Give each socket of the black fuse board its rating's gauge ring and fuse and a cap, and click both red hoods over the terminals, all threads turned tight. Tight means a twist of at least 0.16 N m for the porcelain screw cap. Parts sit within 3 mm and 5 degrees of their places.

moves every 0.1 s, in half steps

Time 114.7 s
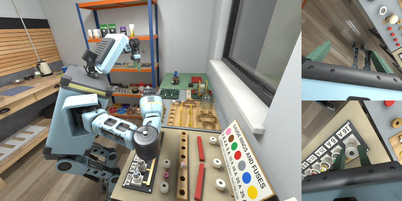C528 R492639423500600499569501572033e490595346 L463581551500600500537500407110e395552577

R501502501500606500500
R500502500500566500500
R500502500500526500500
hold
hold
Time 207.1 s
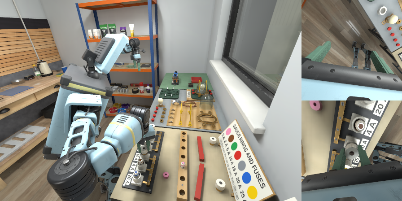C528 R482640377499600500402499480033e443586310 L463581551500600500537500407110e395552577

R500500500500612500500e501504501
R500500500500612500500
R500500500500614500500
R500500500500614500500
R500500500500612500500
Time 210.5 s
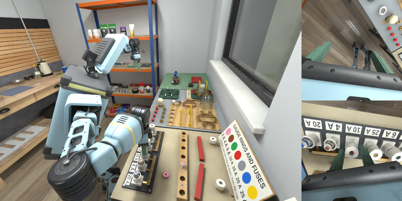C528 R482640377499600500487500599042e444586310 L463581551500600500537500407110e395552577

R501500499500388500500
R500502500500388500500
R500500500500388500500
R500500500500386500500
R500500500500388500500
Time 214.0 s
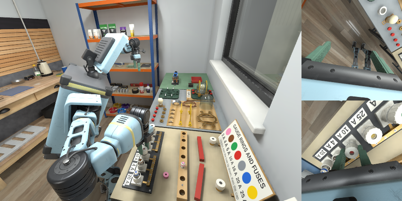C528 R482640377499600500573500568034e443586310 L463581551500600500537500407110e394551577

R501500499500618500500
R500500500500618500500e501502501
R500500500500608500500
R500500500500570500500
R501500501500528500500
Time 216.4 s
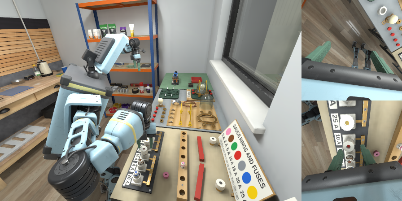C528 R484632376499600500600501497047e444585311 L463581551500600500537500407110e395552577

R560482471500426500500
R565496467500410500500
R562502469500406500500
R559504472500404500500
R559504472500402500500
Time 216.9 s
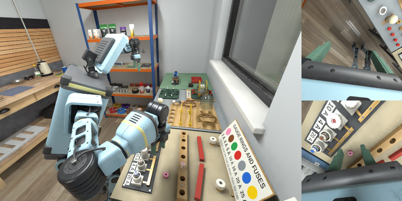C528 R500631368499600500572501569047e449587312 L463581551500600500537500407110e395552577

R559504469499402499500
R559506469499402499500
R559506472500402500500
R559506472500400500500
R560504471500400497500
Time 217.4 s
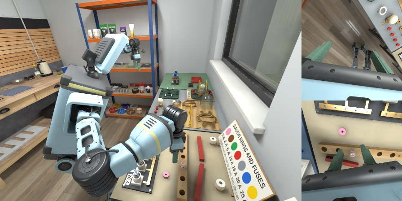C528 R518632360499600500481500598047e456589315 L463581551500600500537500407110e395552577

R560504471500402497500
R559504472500402500500
R556506472500404500500e532508516
R557506471500404500500e532502516
R557504471499406499500
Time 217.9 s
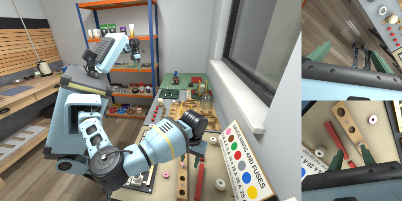C528 R534634352499600500411499546047e464592320 L463581551500600500537500407110e395551577

R557504473499406499500
R556504475500406500500
R555506473500408500500
R555506473500408500500
R555506473499408499500
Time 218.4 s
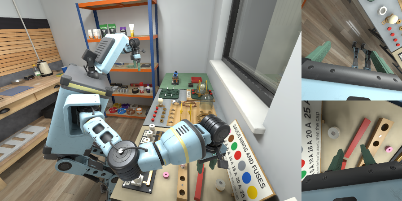C528 R549635345499600500407499463047e474594327 L463581551500600500537500407110e395552577

R555508473499410499500
R557518471500414500500
R556526472500422500500
R540532481499446499500
R521530491499472499500
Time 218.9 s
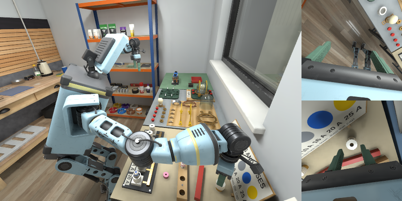C528 R561641339499600500448499415047e485595339 L464581551500600500537500407110e395552577

R507518496
hold
R500500500
hold
R500502500500498500500
R500512500
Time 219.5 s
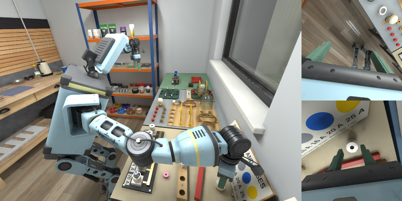C528 R562643338499600499450499414047e485596340 L463581551500600500537500407110e395552577

R500524500501500499500
R499530499
R499526499
R500522500
R500516500
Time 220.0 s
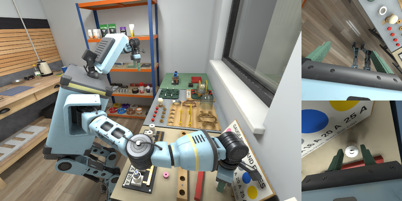C528 R562649338500600500450500414047e485598339 L463581551500600500537500407110e395552577

R500508500
hold
R500500500500500500460
R500500500500500500460
R500500500500500500460
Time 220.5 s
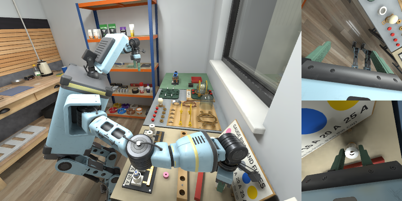C528 R562650338500600500450500414033e485599339 L463581551500600500537500407110e395552577

R500500500500500500467
hold
hold
R500486500
R493468501500498500500
R470452509500492500500
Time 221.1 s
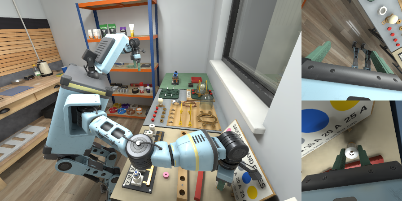C528 R561647338500600500450500413032e484598338 L463581551500600500537500407110e395552577

R442446517500486500500
R419456522500480500500
R404468527501474501500
R399476530501470501500
R397478531501468501500
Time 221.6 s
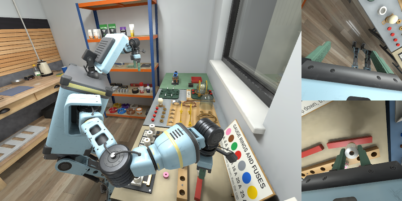C528 R543637343500600499466500406032e467593322 L463581551500600500537500407110e395552577

R397478531500468503500
R397478531500468503500
R399478530501468501500
R397478531501468501500e434482471
R397480531501468501500
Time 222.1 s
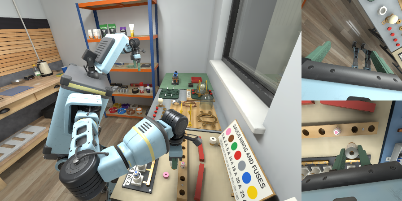C528 R513631352500600499498499400032e448587312 L463581551500600500537500407110e395552577

R399480530501468501500
R399478530500468503500
R399480530500468503500
R406492528501472501500
R417504526501476501500e445496491
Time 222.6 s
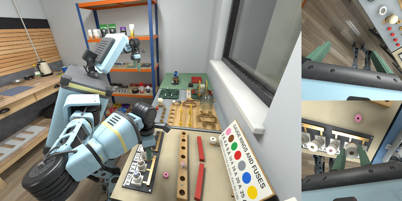C528 R486626360500600499526499403032e431583307 L463581551500600500537500407110e395552577

R444518517501484501500e463502496
R473524509501492501500
R491516503
R499506501
hold
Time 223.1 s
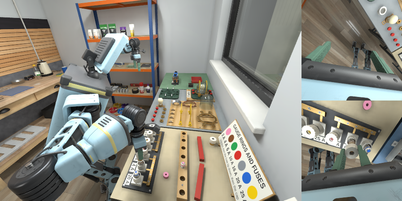C528 R478630362499600500533500406032e425583307 L463581551500600500537500407110e395552577

R500500500
R500502500
R500510500500498500500
R499520501
R500524500500496500500
R500526500500496500500
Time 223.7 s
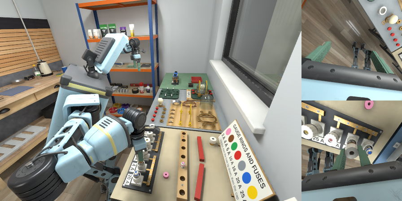C528 R478634362499600500535500406032e425583307 L463581551500600500537500407110e395552577

R501522501500496500500
R500518500
R500512500500498500500
R500508500500506500500
R500504500500546500500
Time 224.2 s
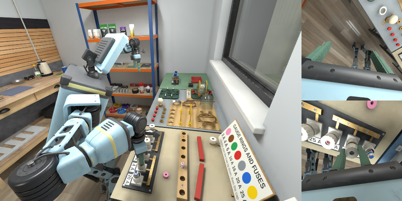C528 R478638362499600500535500406032e425582307 L463581551500600500537500407110e395552577

R500502500500588500500e501500501
R500502500500608500500
R500502500500612500500
R500502500500614500500e501498501
R500502500500614500500
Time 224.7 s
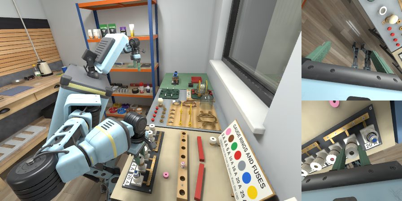C528 R478638362499600500446500416032e424582307 L463581551500600500537500407110e395552577

R500502500500614500500
R500502500500614500500e501500501
R500502500500614500500
R500502500500614500500
R500502500500614500500e500496500
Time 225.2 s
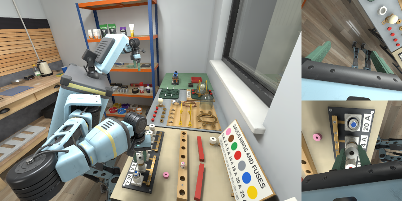C528 R478638362499600500400499506032e424580307 L463581551500600500537500407110e395552577

R500502500500612500500
R500502500500612500500
R500502500500612500500e501498501
R500502500500614500500
R500502500500614500500
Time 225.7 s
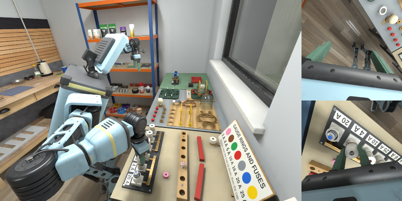C528 R478638362499600500454500589032e424579307 L463581551500600500537500407110e395552577

R500502500500614500500e500496500
R500502500500612500500
R500502500500612500500
R500502500500614500500e497494500
R500502500500614500500
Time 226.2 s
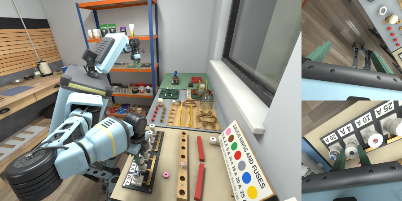C528 R478638362499600500545500589032e424578307 L463581551500600500537500407110e395552577

R500502500500612500500e500498500
R500502500500614500500
R500502500500614500500
R500502500500614500500e500498500
R500502500500606500500
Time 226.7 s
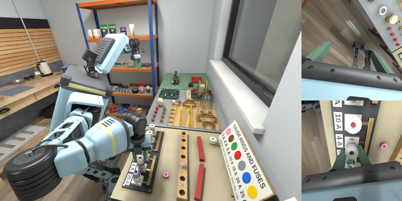C528 R478639362499600500600501494032e424576308 L463581551500600500537500407110e395552577

R500502500500566500500
hold
hold
R500500500500500500500
hold
R500500500500492500510
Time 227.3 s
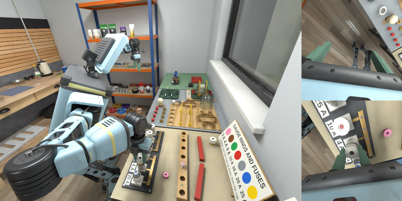C528 R478639362499600500594501466032e424576308 L463581551500600500537500407110e395552577

R500500500500454500509
R500500500500412500500e503508500
R500500500500390500500
R500500500500388500500
R500500500500386500500e499508499
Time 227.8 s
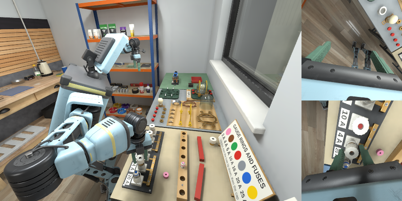C528 R478639362499600500592501539041e424577308 L463581551500600500537500407110e395552577

R500500500500386500500
R500500500500388500500
R500500500500388500500e503506500
R500500500500388500500
R500500500500388500500
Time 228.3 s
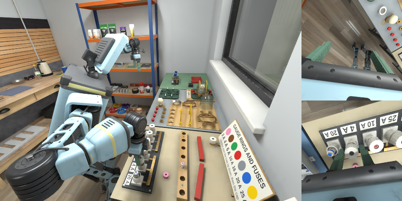C528 R478639362499600500512500599041e424578307 L463581551500600500537500407110e395552577

R500502500500388500500e499506499
R500500500500386500500
R500500500500386500500
R500500500500388500500e499506499
R500500500500388500500
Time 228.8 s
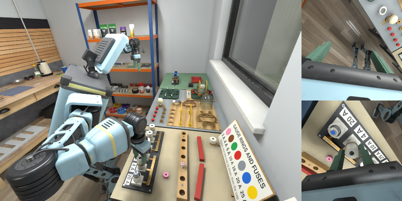C528 R478639362500600500420500560041e424580307 L463581551500600500537500407110e395552577

R500500500500388500500
R500500500500386500500e499506499
R500500500500386500500
R500500500500388500500
R500500500500388500500e499508499
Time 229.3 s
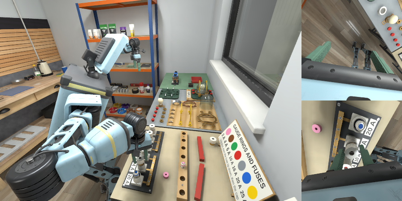C528 R478639362500600500408500461041e424580307 L463581551500600500537500407110e395552577

R500500500500388500500
R500500500499388501500
R500500500499388501500e504506499
R500500500500402500460
R500500500500478500460
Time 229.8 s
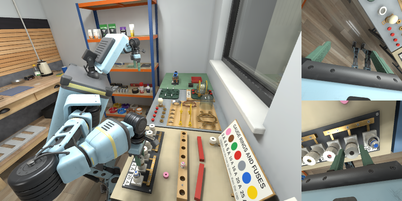C528 R478639362500600500483500401033e424582307 L463581551500600500537500407110e395552577

R500500500500564500467
R500502500500606500500e500498500
R500502500500612500500
R500502500500612500500
R500502500500614500500e500498500
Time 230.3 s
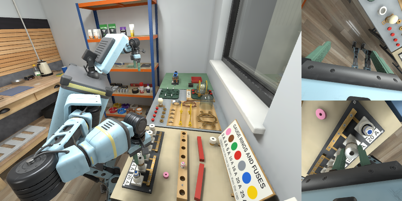C528 R478639362499600500416499446032e424581307 L463581551500600500537500407110e395552577

R500500500500614500500
R500500500500614500500
R500500500500612500500e500498500
R500500500500612500500
R500500500500612500500
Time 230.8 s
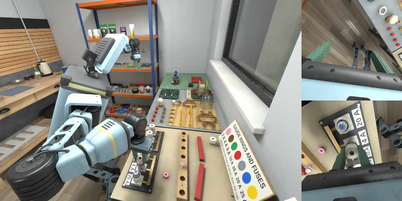C528 R478639362499600500411499545032e424580307 L463581551500600500537500407110e395552577

R500500500500614500500e500498500
R500500500500614500500
R500500500500612500500
R500500500500612500500e500498500
R500500500500614500500
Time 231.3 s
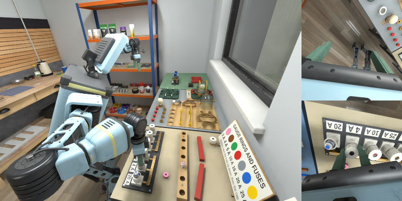C528 R478639362499600500494500600032e424579307 L463581551500600500537500407110e395552577

R500500500500614500500
R500500500500614500500e497494500
R500500500500612500500
R500500500500614500500e500498500
R500500500500614500500
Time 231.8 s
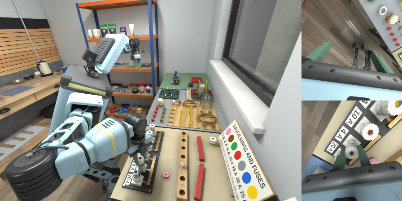C528 R478639362499600500578501563032e424577307 L463581551500600500537500407110e395552577

R500500500500612500500
R500500500500612500500e497498500
R500500500500606500500
R500500500500568500500
hold
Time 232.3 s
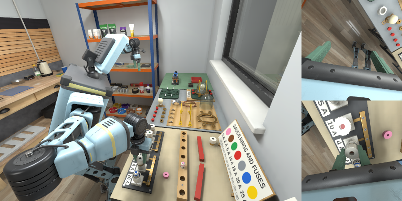C528 R478639362499600500594501467032e424576308 L463581551500600500537500407110e395552577

hold
hold
R500500500500454500510
R500500500500408500500e501508499
R500500500500388500500
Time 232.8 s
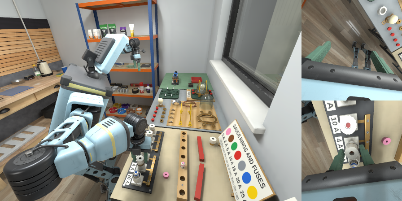C528 R478639362499600500600501498042e424577308 L463581551500600500537500407110e395552577

R500500500500386500500
R500500500500388500500e503508500
R500500500500388500500
R500500500500386500500
R500500500500386500500e497504497
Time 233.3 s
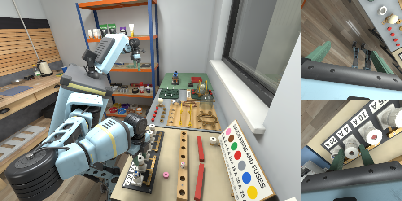C528 R478639362499600500560501580042e424578307 L463581551500600500537500407110e395552577

R500500500500388500500
R500500500500388500500
R500500500500388500500e497506497
R500500500501388499500
R500500500500386500500
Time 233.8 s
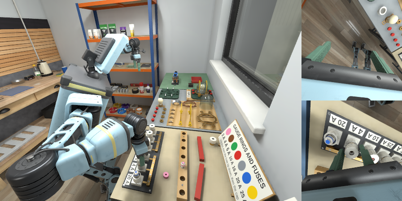C528 R478639362499600500452500588042e424579307 L463581551500600500537500407110e395552577

R500500500500386500500e501508499
R500500500500388500500
R500500500500388500500
R500500500500388500500e500506500
R500500500500388500500
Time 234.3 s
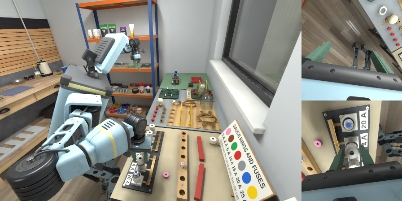C528 R478639362499600500401499512042e424580307 L463581551500600500537500407110e395552577

R500500500500386500500
R500500500500386500500e503506500
R500500500500388500500
R500500500500388500500
R500500500500388500500e500506500
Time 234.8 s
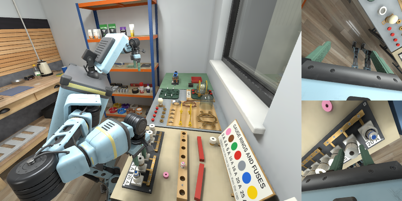C528 R478639362499600500440500420042e424581307 L463581551500600500537500407110e395552577

R500500500500402500460
R500500500500480500460
R500500500500564500463
R500500500500604500500e499502499
R500500500500612500500
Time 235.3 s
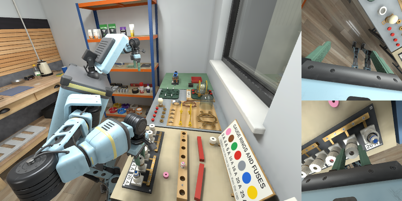C528 R478639362500600500445500416033e424582307 L463581551500600500537500407110e395552577

R500500500500614500500
R500500500500614500500
R500500500500612500500e500498500
R500500500500612500500
R500500500500612500500
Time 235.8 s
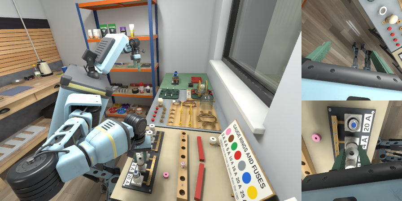C528 R478640362499600500400499505033e424580307 L463581551500600500537500407110e395552577

R500500500500614500500e500498500
R500500500500614500500
R500500500500612500500
R500500500500612500500e500498500
R500500500500612500500
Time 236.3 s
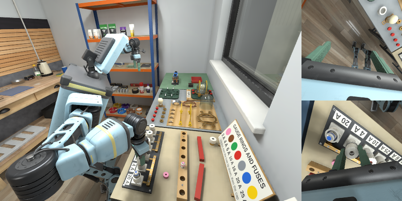C528 R478640362499600500455500589033e424579307 L463581551500600500537500407110e395552577

R500500500500614500500
R500500500500614500500e500498500
R500500500500614500500
R500500500500612500500
R500500500500612500500e500500500
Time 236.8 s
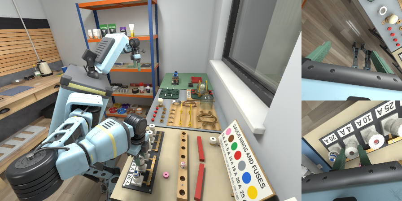C528 R478640362499600500554501584033e424578307 L463581551500600500537500407110e395552577

R500500500500614500500
R500500500500614500500
R500500500500614500500
R500500500500612500500e501500501
R500500500500604500500
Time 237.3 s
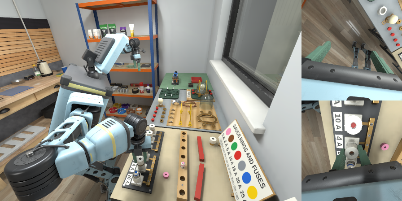C528 R478640362499600500600501495033e424577308 L463581551500600500537500407110e395552577

R500500500500566500500
R500500500500526500500
hold
hold
R500498500499452499510
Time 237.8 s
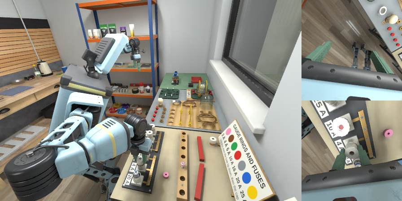C528 R478640362499600500594501465033e424576308 L463581551500600500537500407110e395552577

R500498500499406499509e500506500
R500500500500388500500
R500500500500388500500
R500500500500388500500e503508500
R500500500500386500500
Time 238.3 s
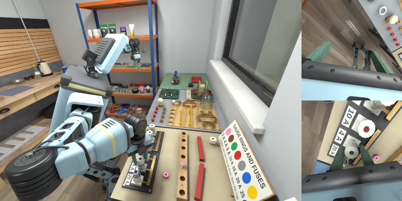C528 R478640362499600500582501557042e424578308 L463581551500600500537500407110e395552577

R500500500500386500500
R500500500500388500500e499506499
R500500500500388500500
R500500500500386500500
R500500500500386500500e497502497
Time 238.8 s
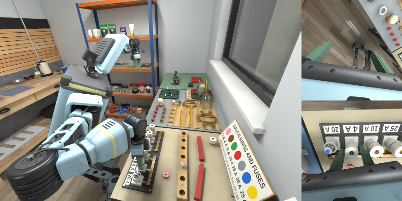C528 R478640362499600500491500600042e424578307 L463581551500600500537500407110e395552577

R500500500500388500500
R500500500500388500500e503508500
R500500500500388500500
R500500500500388500500
R500500500500388500500e499506499
